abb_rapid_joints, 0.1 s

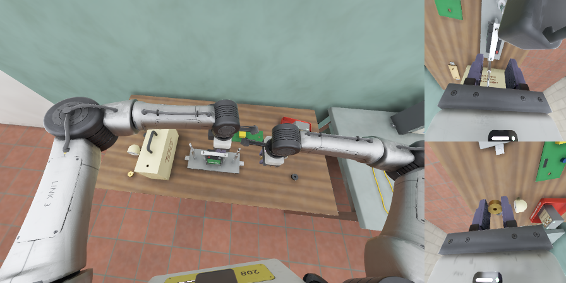R joints 68 59 -85 133 73 -88 -3, 364 -235 194, 0 0 -100, 98 -22 0, 24. L joints 88 9 -96 102 87 -84 -9, 424 -66 244, 0 0 -100, -98 22 0, 44. Torso joints 370. Base. Head -7 66. Camera 219 -7 736, 41 -5 -91, -11 -99 0
T_ROB_R: MoveAbsJ [68.2,58.9,-84.8,133.0,72.8,-87.7,-3.4], vmax, fine, tool0;
T_ROB_R: g_MoveTo 24.4;
T_ROB_L: MoveAbsJ [88.4,8.5,-96.4,102.3,86.9,-83.9,-8.6], vmax, fine, tool0;
T_ROB_L: g_MoveTo 43.6;
Set_torso [369.8];
Set_base [0.0,0.0,0.0];
Set_head [-6.6,65.9];

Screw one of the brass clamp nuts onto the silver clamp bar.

T_ROB_R: MoveAbsJ [72.8,50.1,-83.3,130.6,77.6,-91.9,2.2], vmax, fine, tool0;
T_ROB_R: g_MoveTo 1.1;
T_ROB_L: MoveAbsJ [90.6,12.8,-94.7,106.3,89.4,-85.5,-9.1], vmax, fine, tool0;
Set_torso [372.1];
Set_base [0.0,0.1,0.0];
